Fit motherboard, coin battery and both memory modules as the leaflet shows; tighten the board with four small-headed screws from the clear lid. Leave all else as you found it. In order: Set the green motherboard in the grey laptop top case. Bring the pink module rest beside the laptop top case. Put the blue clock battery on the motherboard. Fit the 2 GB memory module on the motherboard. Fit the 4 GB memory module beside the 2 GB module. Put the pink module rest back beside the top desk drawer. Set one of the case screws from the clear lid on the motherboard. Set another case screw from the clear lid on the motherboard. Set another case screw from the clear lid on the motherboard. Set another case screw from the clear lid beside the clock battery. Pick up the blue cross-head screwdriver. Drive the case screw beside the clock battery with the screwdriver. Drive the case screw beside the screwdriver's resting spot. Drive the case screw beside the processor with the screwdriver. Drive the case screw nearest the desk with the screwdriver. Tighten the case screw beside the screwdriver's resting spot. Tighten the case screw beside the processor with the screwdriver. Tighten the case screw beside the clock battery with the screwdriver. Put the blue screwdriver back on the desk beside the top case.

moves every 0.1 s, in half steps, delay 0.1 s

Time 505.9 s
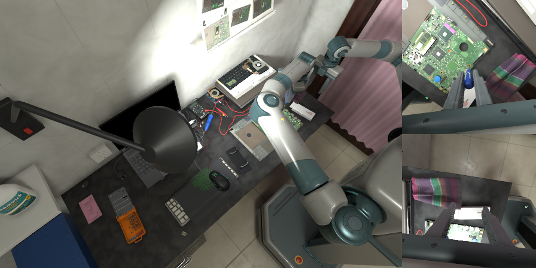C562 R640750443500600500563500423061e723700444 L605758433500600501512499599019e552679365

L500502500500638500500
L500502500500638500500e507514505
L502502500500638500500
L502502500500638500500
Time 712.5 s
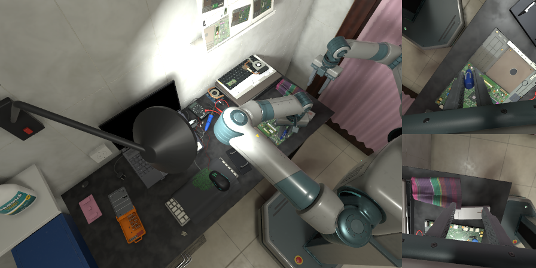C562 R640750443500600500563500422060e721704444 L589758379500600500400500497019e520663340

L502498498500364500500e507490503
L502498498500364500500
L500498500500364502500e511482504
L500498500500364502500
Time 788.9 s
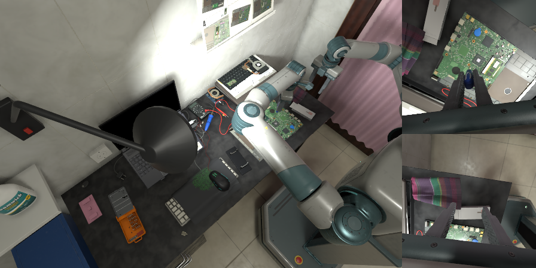C562 R640750443500600500563500422060e721704444 L591757419500600499489499401019e535678356

L500496498500366500500e505494503
L498498500500366500500
L498498500500366500500e504488501
L498500498500364500500
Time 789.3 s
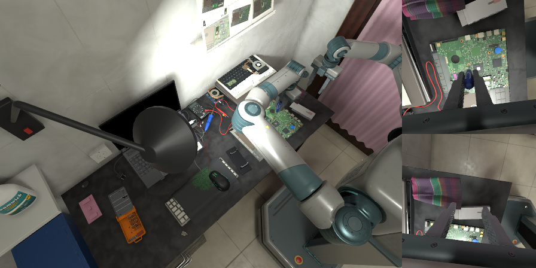C562 R639750443500600500563500422060e721704444 L591757419500600499566499425019e535676356

L497498496500364502500
L497496496500366500500e504486501
L499496496500366500500
L499496496500366500500
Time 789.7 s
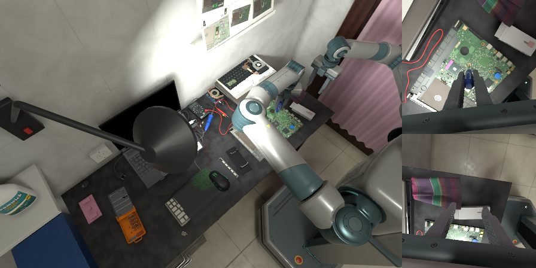C562 R640750443500600500563500422060e721704444 L590757419500600500600500500019e536674356

L499498496500366500500e507488503
L497498496500366500500
L499498496502366500500
L499498494500364500500e506482501
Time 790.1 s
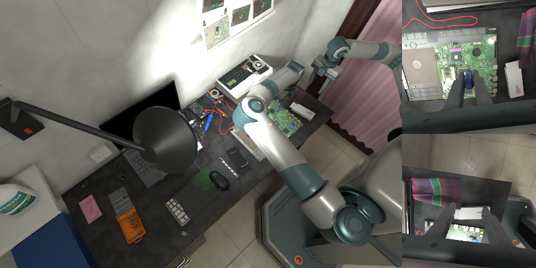C562 R640750443500600500563500422060e721704444 L590757419500600500567500574019e536671356

L499498494500364500500
L499496496500368500500
L501498496500404502500
L499498496500448500500
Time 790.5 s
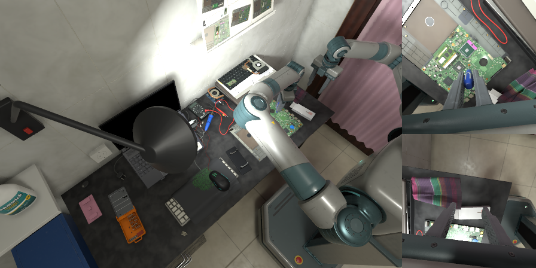C562 R640750443500600500563500422060e721704444 L590757419500600500489500599019e537667356

hold
hold
hold
L502500498
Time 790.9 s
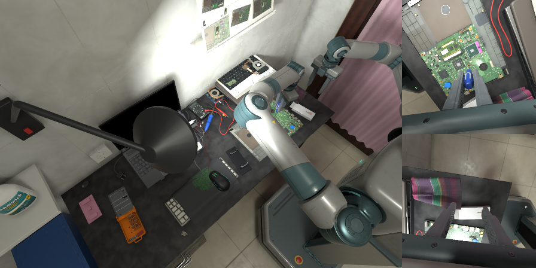C562 R640750443500600500563500422060e721704444 L590757419500600500467500594019e537667355

L502500498500500502500
L502502498
hold
L500500498
